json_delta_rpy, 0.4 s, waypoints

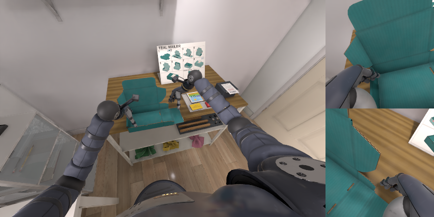R 574 -207 898, -38 29 -88, 92 16 -35, 96, tips 15 -12 123, 21 106 124, 4 106 125, -13 107 121, -28 104 102. L 501 60 932, -4 -29 -96, -97 -22 11, 96, tips 15 12 123, 21 -104 125, 4 -107 126, -12 -107 122, -28 -105 102. Base. Head -14 50. Camera 125 -19 1424, 62 -16 -77, -24 -97 0

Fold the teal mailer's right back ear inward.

{"right": {"position": {"x": 8.9, "y": 3.7, "z": -8.7}, "rotation": {"roll": -0.3, "pitch": -0.4, "yaw": 0.0}, "thumb": {"thumb_x": 0.4, "thumb_y": 0.2, "thumb_z": -0.3}, "index": {"index_x": 0.1, "index_y": -0.3, "index_z": 0.1}, "middle": {"middle_x": -0.8, "middle_y": 0.8, "middle_z": -0.3}, "ring": {"ring_x": 0.0, "ring_y": -0.1, "ring_z": 0.0}, "little": {"little_x": 0.0, "little_y": -0.1, "little_z": 0.0}}, "left": {"position": {"x": -6.2, "y": -12.1, "z": -6.6}, "rotation": {"roll": 1.3, "pitch": 7.0, "yaw": -38.3}, "thumb": {"thumb_x": 0.1, "thumb_y": 0.0, "thumb_z": 0.0}, "index": {"index_x": 0.0, "index_y": -1.9, "index_z": 0.0}, "middle": {"middle_x": -0.1, "middle_y": -0.2, "middle_z": 0.0}, "ring": {"ring_x": 0.2, "ring_y": 0.1, "ring_z": 0.3}, "little": {"little_x": 0.1, "little_y": -0.1, "little_z": 0.2}}, "base": {"forward": 0.1, "left": 0.0, "turn_left": 0.0}}
